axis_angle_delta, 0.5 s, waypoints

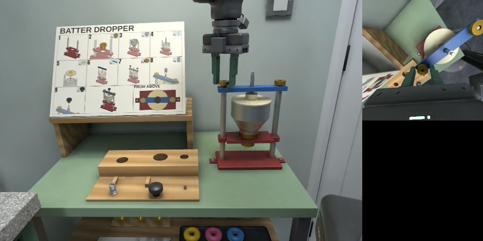R 398 -376 256, 0 0 -100, -97 25 0, 38. Camera 246 261 392, 38 -85 -36, -92 -40 -4

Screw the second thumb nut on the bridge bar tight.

position: 0.0 0.0 0.0; rotation: 0.00 0.00 1.00 63.1
